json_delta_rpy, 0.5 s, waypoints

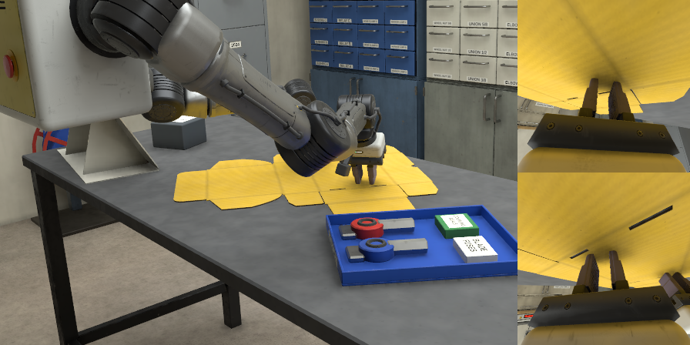R 664 -14 21, 32 20 -93, -54 84 0, 20. L 700 197 21, 36 11 -93, -30 96 -1, 20. Base. Camera -385 -1095 484, 55 79 -28, 81 -59 -7

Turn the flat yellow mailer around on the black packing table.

{"right": {"position": {"x": -37.6, "y": 26.3, "z": -6.9}, "rotation": {"roll": 0.2, "pitch": 0.5, "yaw": -8.9}}, "left": {"position": {"x": -5.1, "y": 19.2, "z": -7.0}, "rotation": {"roll": 0.1, "pitch": 0.1, "yaw": -8.6}, "grip": 0.22}, "base": {"forward": 0.0, "left": 0.1, "turn_left": 0.0}}
